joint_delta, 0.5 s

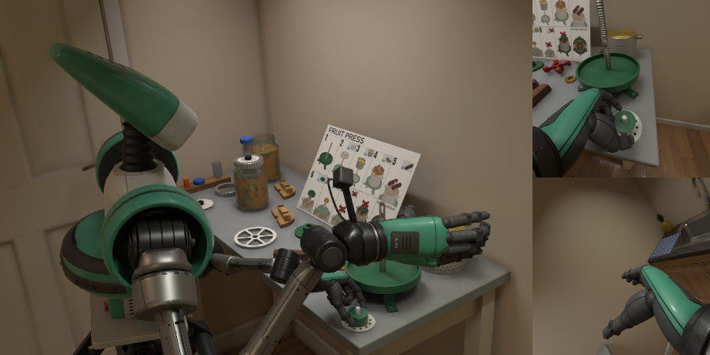R joints -3 47 48 129 -121 55 -93, 468 -426 411, 80 58 -15, 59 -81 7, 96, tips 15 -12 123, 21 106 124, 4 106 125, -13 107 122, -28 104 102. L joints 27 0 -61 100 -25 -91 112, 458 -106 27, 38 -41 -83, -73 -68 0, 36, tips 15 -12 124, 15 -82 125, 6 -43 74, -10 -40 66, -22 -39 59. Torso joints 280. Base. Camera -12 -1136 820, 25 90 -36, 95 -29 -8

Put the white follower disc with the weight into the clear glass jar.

R499499499499500499499500 L531497508562545422406482t500487500i500515500m500500499r500500500l500500500 B500500500
